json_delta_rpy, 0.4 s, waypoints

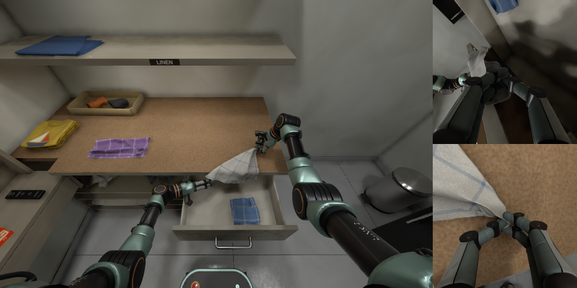R 687 -222 820, 26 26 -93, 97 -7 25, 0, tips 0 -5 144, 12 4 146, -12 1 144. L 539 36 731, 42 -87 -24, 52 45 -72, 0, tips 0 4 146, 12 -3 147, -12 -4 148. Base. Head 0 48. Camera 133 0 1465, 67 0 -74, 0 -100 0

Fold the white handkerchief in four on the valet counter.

{"right": {"position": {"x": 6.0, "y": 0.4, "z": 0.2}, "grip": 0.32, "thumb": {"thumb_x": 0.0, "thumb_y": -23.8, "thumb_z": 1.7}, "index": {"index_x": 0.0, "index_y": 23.4, "index_z": -0.3}, "middle": {"middle_x": 0.0, "middle_y": 26.3, "middle_z": 1.8}}, "left": {"position": {"x": 0.1, "y": 0.1, "z": -0.1}, "thumb": {"thumb_x": 0.0, "thumb_y": -25.4, "thumb_z": -16.7}, "index": {"index_x": 0.0, "index_y": 20.8, "index_z": -11.5}, "middle": {"middle_x": 0.0, "middle_y": 23.1, "middle_z": -12.6}}, "base": {"forward": 0.0, "left": 0.1, "turn_left": 0.0}}
